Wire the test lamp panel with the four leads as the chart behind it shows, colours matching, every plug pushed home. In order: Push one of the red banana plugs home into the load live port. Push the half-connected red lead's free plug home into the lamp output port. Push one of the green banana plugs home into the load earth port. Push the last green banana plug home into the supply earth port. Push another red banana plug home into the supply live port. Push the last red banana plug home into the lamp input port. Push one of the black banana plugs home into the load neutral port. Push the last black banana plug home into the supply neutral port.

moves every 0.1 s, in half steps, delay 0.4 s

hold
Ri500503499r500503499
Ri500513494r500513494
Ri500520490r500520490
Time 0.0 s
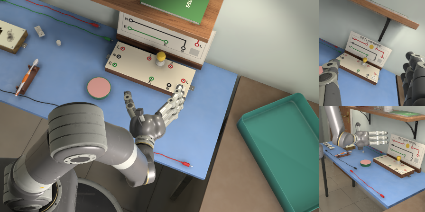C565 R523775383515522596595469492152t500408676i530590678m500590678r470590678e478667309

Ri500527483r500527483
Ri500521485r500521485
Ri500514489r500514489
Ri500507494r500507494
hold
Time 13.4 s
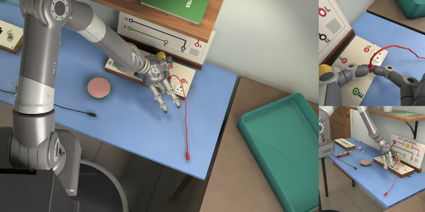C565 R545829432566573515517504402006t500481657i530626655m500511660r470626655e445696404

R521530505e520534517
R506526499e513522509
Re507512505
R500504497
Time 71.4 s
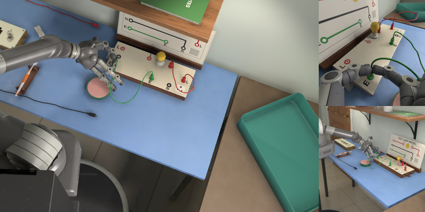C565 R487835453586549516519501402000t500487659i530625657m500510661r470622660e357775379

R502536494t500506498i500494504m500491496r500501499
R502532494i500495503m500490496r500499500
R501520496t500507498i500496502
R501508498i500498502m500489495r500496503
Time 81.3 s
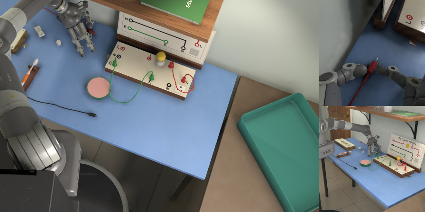C565 R457852499563578493502490401017t500477657i530624657m500518660r470623658e390771412

Rt500501499i500496503r500499501
Rt500503499i500494505m500494497r500498502
Rt500504499i500494505r500497503
Ri500495504m500494497r500496504
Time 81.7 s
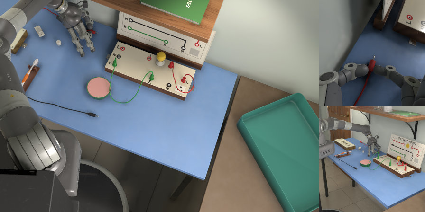C565 R456852499563578493502490401010t500480658i530624657m500513660r470623658e390771412

Rt500505499i500495504m500493497r500495504
Rt500503499i500497502m500494497r500498501
R504506498t500501500i500501500m500498499r500501499
R506506499t500499500i500503498m500501500
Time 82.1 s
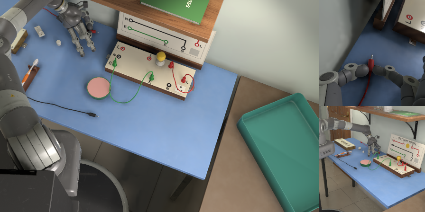C565 R457852499563578493502489401007t500481657i530618662m500512660r470624658e391771412

R506504499t500497500m500502500
Rm500503500
Rt500497500i500499500
Ri500499500
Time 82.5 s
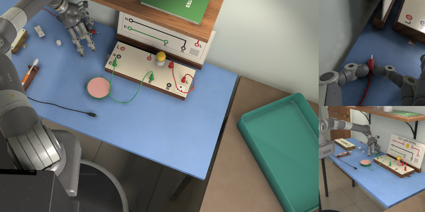C565 R456852499562578492502489401007t500481657i530616664m500512660r470622659e391770412

Ri500499500
Rt500503502i500514489m500498500r500502498
R503506500t500505502m500495500
R503510500
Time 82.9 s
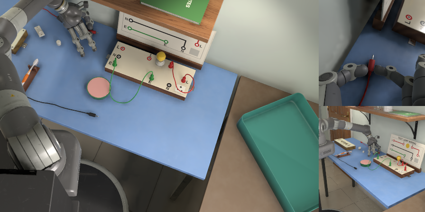C565 R457852498562578492501489401012t500479656i530612667m500514660r470623659e391770412

Rt500500501m500499500
Rt500503498i500502498m500492495r500500499
Rt500509495i500497502m500483489r500497503
Rt500514493i500493505m500477484r500493506
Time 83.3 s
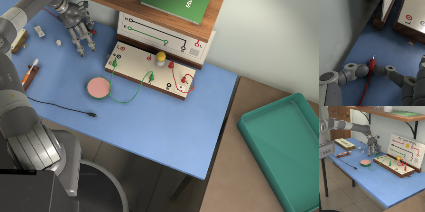C565 R457852499563578493501489401008t500481657i530620661m500513661r470623658e391770412

Rt500513493i500492506r500490508
Rt500514493i500495504m500476484
Ri500498501r500491507
Rr500492506
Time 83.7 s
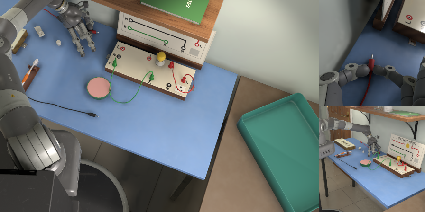C565 R457853499563578493501489401007t500482656i530618663m500512660r470623658e391771412

Ri500505496r500503497
Ri500511492r500506495
Ri500512491r500504497
Ri500510492r500501500
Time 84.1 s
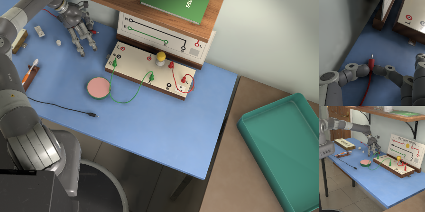C565 R457852498562578492502489401006t500482657i530609670m500512660r470622660e391771412

Ri500506495r500499501
Ri500505495
Ri500504496r500499501
hold
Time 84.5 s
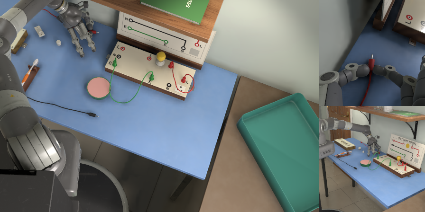C565 R457853499563578493502490401006t500482657i530620661m500512660r470627655e390771412

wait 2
R503502500
R504492498
R510476485
R515462472
R517454451506502502500
R519450435512506504500
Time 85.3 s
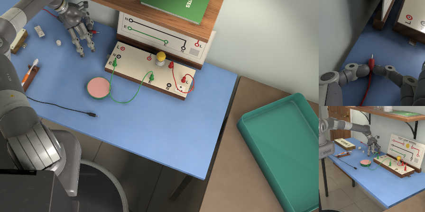C565 R457852499563578493502490401006t500482657i530624658m500512661r470625656e390770412

R518450432519512504500e436452452
R520454436525514506500e444456451
R519462445529516508500e455458456
R517466451529518511500
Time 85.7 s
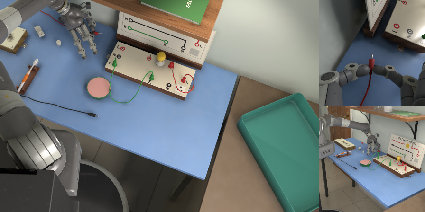C565 R461844490562579495501493400006t500483657i530624658m500512661r470625657e382763408

R516472457529518511500
R515474462529518511500
R514476463528518512500
R514478466528516512500
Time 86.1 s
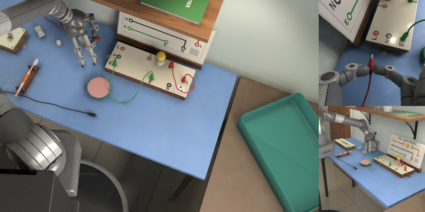C565 R464835478558581504492511401006t500483657i530624658m500512661r470625657e370752397

R516480470528516512500
R514480473527518514500
R513482475526518516500
R514484476526518516500
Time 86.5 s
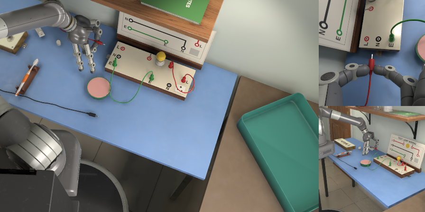C565 R467829469551584518475534410006t500483657i530624658m500512661r470625657e365742391

R515484479526518516500
R514486480526518516500
R513488482527518517500e507480497
R514490483526518518500e504490501
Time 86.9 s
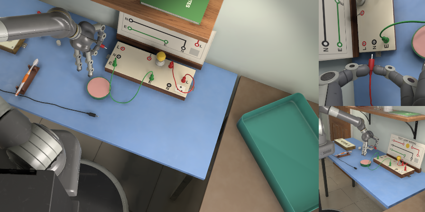C565 R470825463545584530459549423006t500483657i530624658m500512661r470625657e365731387

R515490486525518517500
R515490489525520517500
R512490489523520519500
R513492492523520519500
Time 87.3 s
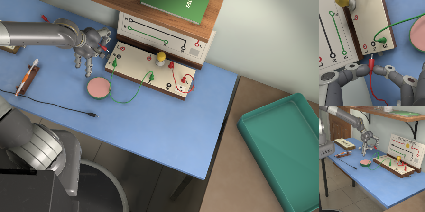C565 R473822459539582541442557442006t500483657i530624658m500512661r470625657e367724386

R513494495523520519500
R513496495522520518500
R514496498522522518500
R514498500521522519500
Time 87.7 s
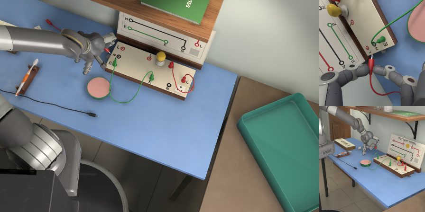C565 R476819457535579551427557463006t500483657i530624658m500512661r470625657e369723387

R513500502521522519500
R513500502519524518500
R514500505519524518500
R514502508519524518500
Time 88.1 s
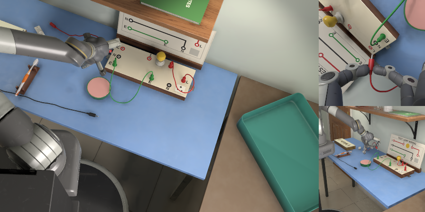C565 R479818456534574558415550486006t500483657i530624658m500512661r470625657e371723390

R515506510517524517500e512506514
R514506515517526517500e509506511
R515508518517526517500e511504512
R516510519516528516500e515502513
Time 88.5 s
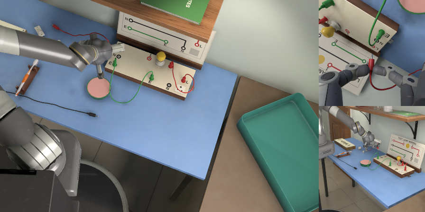C565 R482818457535569563408537509006t500483657i530624658m500512661r470625657e374723392

R517512524513528516500e512502514
R517518532514528515500e513508516
R522528542512526514500e522516525
R523538551511522512500
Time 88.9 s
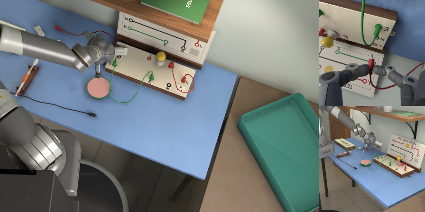C565 R486820461539565565408522532006t500483657i530624658m500512661r470625657e376724395

R518544544505514506500
R511544532
R506534516500500500500
R501524506
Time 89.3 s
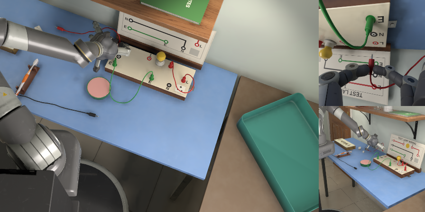C565 R490825469545564563415507553006t500483657i530624658m500512661r470625657e380726400

R500512500
hold
hold
hold
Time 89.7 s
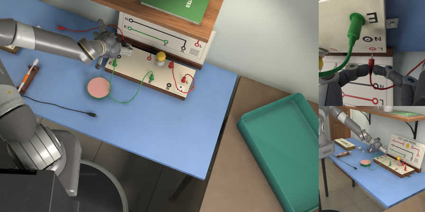C565 R493833475546564562418505556006t500483657i530624658m500512661r470625657e384733405

R501504498503500500500
R501510498
R500510500
R500508500
R500508500
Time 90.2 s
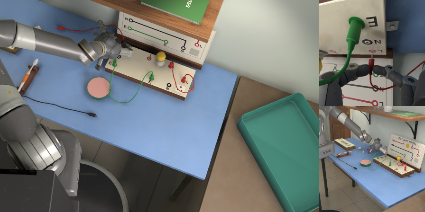C565 R493835475546564562417505556006t500483657i530624658m500512661r470625657e384735406

R500508500
hold
R500502500
hold
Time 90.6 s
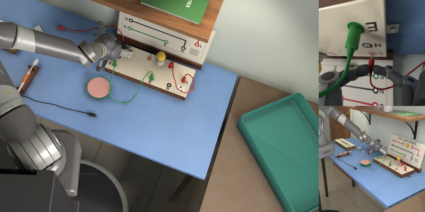C565 R493837475546563563418505556006t500483657i530624658m500512661r470625657e383738406

hold
R500506500
R500508500
R500508500
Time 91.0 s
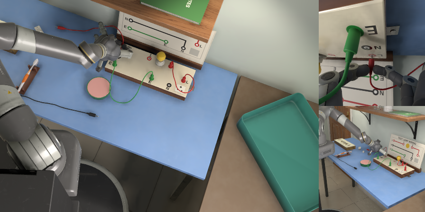C565 R493838475546563563417505556006t500483657i530624657m500512661r470625657e383739406

R500508500
hold
hold
hold
hold
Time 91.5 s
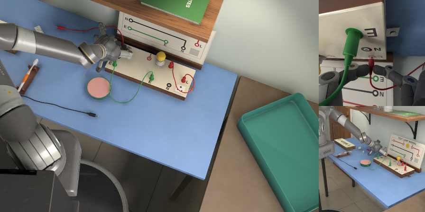C565 R493839475546563563418504556006t500483657i530624657m500512661r470625657e383740406

hold
hold
R501500498t500511494i500503497m500480487
R501498498t500504498i500501499m500492496
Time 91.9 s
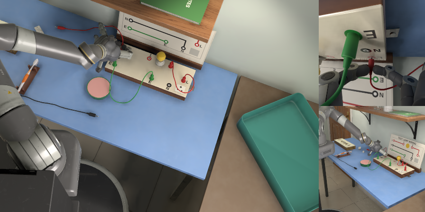C565 R493839475546563563417504556006t500483657i530624657m500512661r470625657e383740406

R503492500t500499500i500501500m500501500
R503486500t500498500i500501500m500502500
R502480501t500496500m500503500e498486496
R500482503t500498500
R500490503t500500501m500503500
Rt500501500m500502499
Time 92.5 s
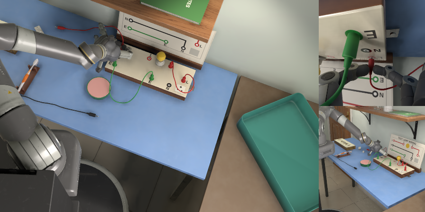C565 R493839475546563563417505556006t500482657i530624658m500512661r470625657e383740406

hold
Rt500501500
Rt500505500m500495500
R500500503
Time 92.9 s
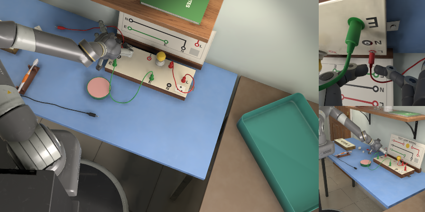C565 R493835475546563563417505556012t500480657i530623659m500515661r470625657e383737406

R502500504t500505500m500495500
Rt500504500m500495500
R502502501t500504500m500495500
R499504502t500499500m500499499
R500506500t500501498i500501499m500495496r500498502
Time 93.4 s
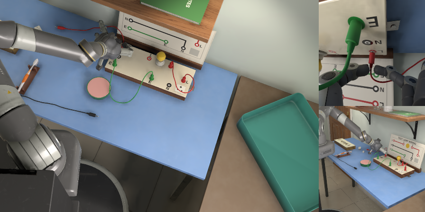C565 R493835475546563563417505556006t500484658i530622659m500513660r470625657e383737406

R500518500t500502498i500499501m500494496r500496503
R500528500t500505498i500498502m500492497r500495504
R498536499i500498502m500492497r500495504
R502536501i500497502m500491496r500493506
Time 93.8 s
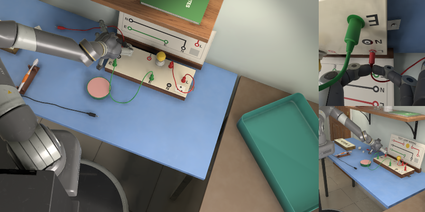C565 R493836476546563563418505556000t500486658i530622659m500510661r470625657e384737406

R500538503t500506499m500490496r500493506
R500534503t500506499i500499501m500489496r500495503
R500522503t500507499i500502499m500488496r500500499
R500508503i500502498m500487495r500501499
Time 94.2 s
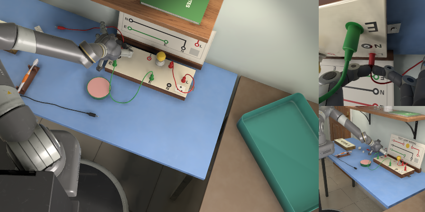C565 R493837475547562563418504557001t500486656i530621661m500510659r470620661e383740407

R502500504t500508498m500487494r500496503
R502496504t500508497i500498501m500486493r500494504e498502499
Rt500508496i500495504m500485492
Rt500509495i500493504m500485491r500496502
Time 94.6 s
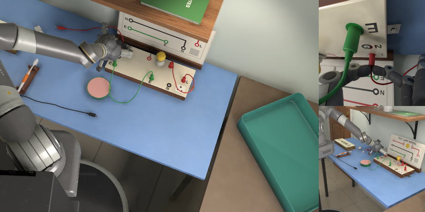C565 R493837475546562563418504556001t500486656i530616665m500511659r470613666e384739407

hold
Rt500510494m500484490r500497502
Rt500508496i500498501m500487493
Rt500503499i500500501m500495498r500501500
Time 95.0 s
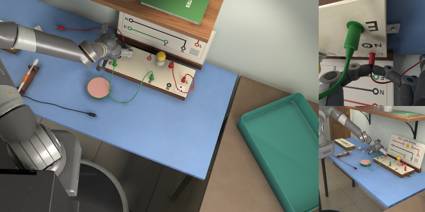C565 R493837475546563562417505556000t500486658i530614666m500510660r470609669e384738406

R502500504t500499500i500501500m500501500
Rt500498500m500502500r500501499
R500498500t500496500m500504500
R488484489t500495500m500505500
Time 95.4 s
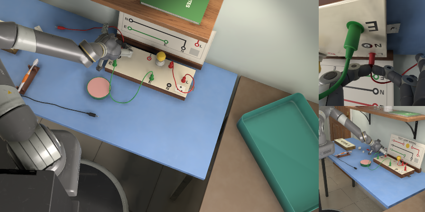C565 R493837475546563563417505556000t500486658i530607669m500510660r470606671e383738406

R471468479t500490500i500508494m500511500r500509494
R447460478502496501500t500492500i500512491r500513491
R434464483503488500500i500512491r500513491
R439476493504478498500i500509493r500509493e458502463
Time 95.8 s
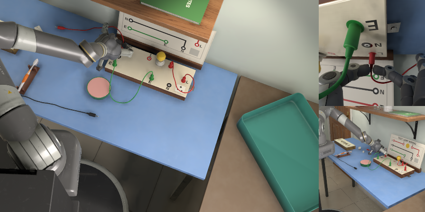C565 R493836475546563563418505556005t500484658i530608669m500512660r470607670e383738406

R450488502507470497500r500505495
R460496508507464497500r500503497
R464500509507464497500i500502499
R469502510507464497500e498548513
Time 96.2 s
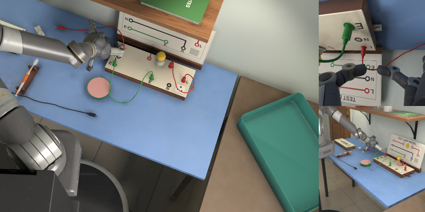C565 R481828471542562567414504551023t500476658i530620660m500522660r470620661e376730398

R470502511506464495500
R472502512505462493500
R472504512502462494500i500501499
R471504514502464494500e518542520
